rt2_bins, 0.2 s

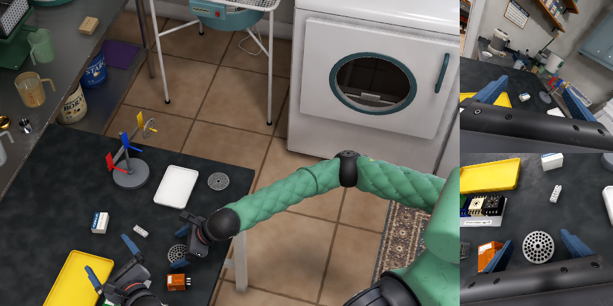R 617 488 34, 41 55 -73, 80 -60 0, 95. L 573 691 267, 100 3 -7, 5 -94 33, 110. Camera -304 826 1711, 53 -31 -79, -54 -84 -4

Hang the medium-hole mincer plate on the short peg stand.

0 127 128 120 128 128 128 35 128 128 128 128 128 128 0
